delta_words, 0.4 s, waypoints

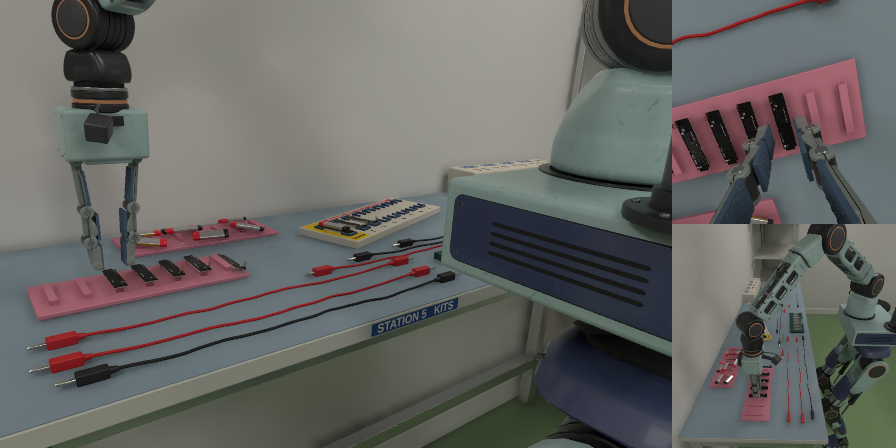R -285 227 639, -1 100 0, -81 -1 -59, 26. Base. Camera 284, 1 27 96, 100 -4 0

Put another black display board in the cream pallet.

R down 21 B500500500
